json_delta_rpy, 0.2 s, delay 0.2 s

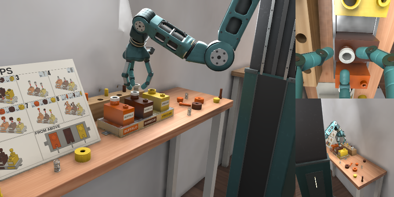R 295 -321 139, 1 1 -100, 22 98 1, 43, tips 0 -30 153, 26 15 152, -26 15 152. Base. Camera 826 513 397, -55 -78 -30, -82 57 4

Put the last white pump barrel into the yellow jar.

{"arm": {"position": {"x": -24.9, "y": -36.7, "z": -1.2}, "rotation": {"roll": 0.1, "pitch": 0.0, "yaw": 0.7}, "grip": 0.30}}
